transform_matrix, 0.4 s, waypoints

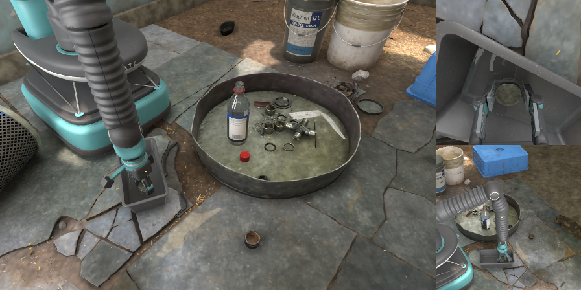R 479 -150 43, -1 -1 -100, -100 0 1, 41. Camera 978 -362 725, -47 52 -72, 76 65 -2
matrix: 0.000 -1.000 -0.007 0.479 -1.000 0.000 -0.009 -0.150 0.009 0.007 -1.000 0.043; gripper: 0.041

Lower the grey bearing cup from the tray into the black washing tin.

matrix: 0.002 -1.000 0.002 0.480 -1.000 -0.002 -0.002 -0.149 0.002 -0.002 -1.000 0.043; gripper: 0.059
